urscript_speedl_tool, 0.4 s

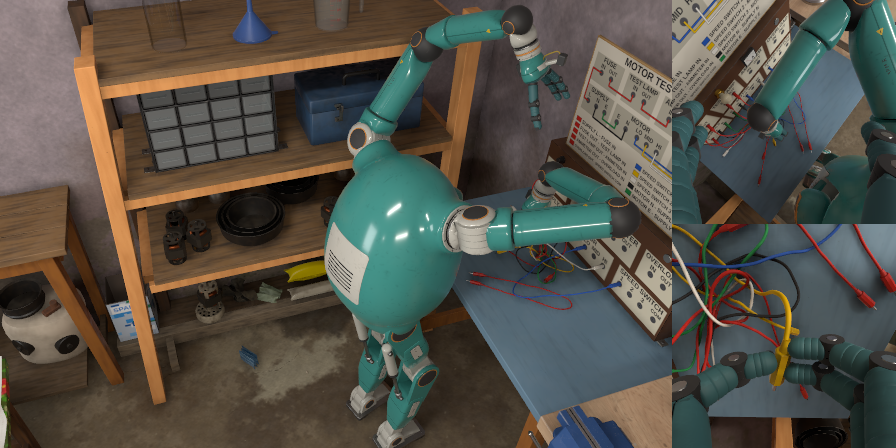R 584 1198 1343, -8 99 11, -90 -3 -43, 5, tips 0 -14 130, 12 11 129, -12 7 131. L 532 737 1279, 47 85 -24, -60 11 -79, 126, tips 0 75 145, 12 -74 147, -12 -74 147. Base. Camera 1350, 0 66 75, 100 0 0

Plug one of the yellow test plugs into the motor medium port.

speedl(in_tool([0.168, -0.136, -0.025, 0.32, -0.07, 1.56]), a=5) # right
rq_move(255) # right
set_thumb([0.000, 0.003, -0.002]) # right
set_index([0.000, -0.003, -0.001]) # right
set_middle([0.000, -0.005, -0.003]) # right
speedl(in_tool([0.000, 0.000, 0.000, 0.00, 0.00, 0.00]), a=5) # left
rq_move(0) # left
set_thumb([0.000, 0.000, 0.000]) # left
set_index([0.000, 0.000, 0.000]) # left
set_middle([0.000, 0.000, 0.000]) # left
set_base([0.000, 0.000, 0.000])
